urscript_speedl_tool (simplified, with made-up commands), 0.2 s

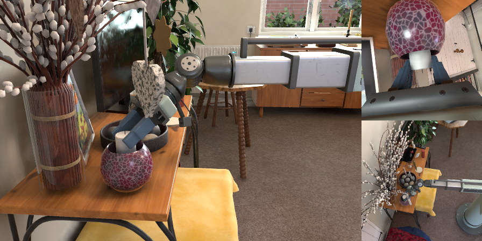R -126 259 620, -66 57 -49, 60 0 -80, 43. Camera 377, 0 34 94, 100 1 0

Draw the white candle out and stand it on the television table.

speedl(in_tool([-0.050, -0.001, -0.045, 0.00, -0.21, 0.00]), a=5)
rq_move(174)
